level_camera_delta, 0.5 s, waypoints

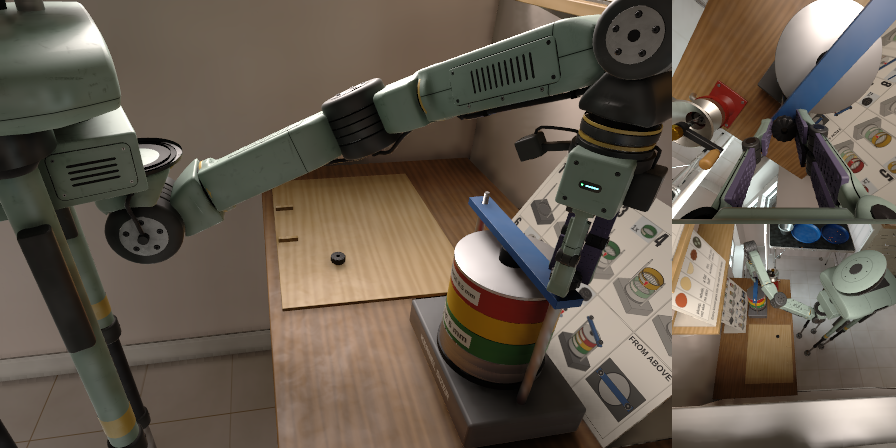R 258 308 393, 0 100 0, 66 0 75, 29. Base. Camera 593, 1 54 84, 100 -1 0

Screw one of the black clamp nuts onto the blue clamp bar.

R500500500500473500510 B500500500
